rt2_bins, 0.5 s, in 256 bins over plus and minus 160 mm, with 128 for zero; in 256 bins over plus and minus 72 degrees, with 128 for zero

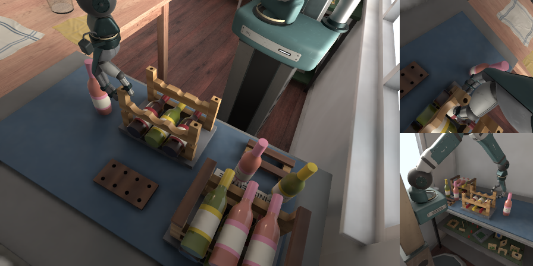R 556 -165 971, -13 59 -80, 17 -78 -60, 43, tips 15 18 125, 24 76 126, 7 76 125. Base. Camera 815 226 1427, -53 -27 -81, -61 78 13

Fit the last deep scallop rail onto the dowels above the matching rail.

0 126 141 170 124 121 144 159 128 131 128 128 125 128 128 126 128 128 128 128
